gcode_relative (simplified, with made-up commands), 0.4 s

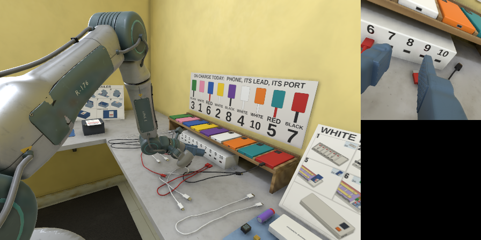R 478 515 67, 91 22 -34, 27 -96 11, 40. Base. Camera 235 -168 426, 20 94 -28, 98 -19 4

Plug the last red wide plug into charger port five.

G91 G1 X10.1 Y-27.6 Z-18.2 A0.3 B0.2 C4.9 S40.0
